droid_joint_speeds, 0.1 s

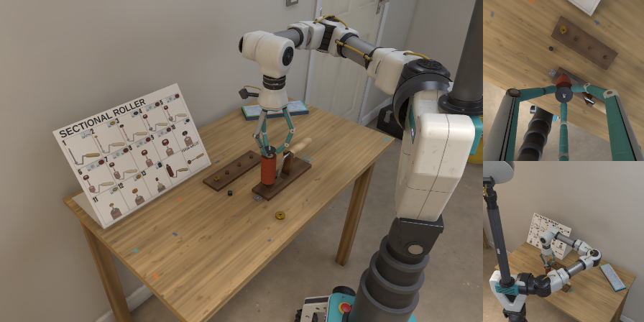R joints 99 52 -84 120 -84 96 4, 413 -146 944, 0 1 -100, -43 -90 -1, 35, tips 0 -23 199, 21 13 199, -21 13 199. Torso joints 285. Base. Camera 240 731 1555, 23 -77 -59, -96 -29 1

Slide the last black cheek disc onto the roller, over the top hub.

[-0.04, 0.00, -0.02, 0.01, -0.04, -0.03, 0.00, 0.88, 0.000, 0.000, 0.000, -0.022, -0.006, -0.002, 0.014, -0.007, 0.000, 0.000, 0.000, 0.000, 0.00]
